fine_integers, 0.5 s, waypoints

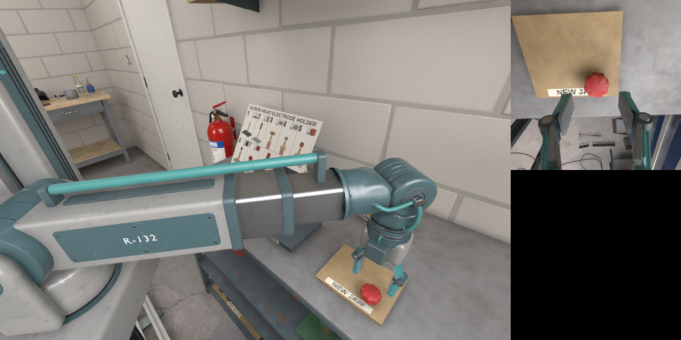R 624 19 886, 0 0 -100, 64 -77 0, 58. Base. Camera 404 -276 1336, -1 87 -50, 100 -4 -9
62394,1884,88566,-29483,-10737,24,5782,0,0,0

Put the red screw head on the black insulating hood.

62403,1770,83089,-29515,-10738,-2,5782,-13,9,-1
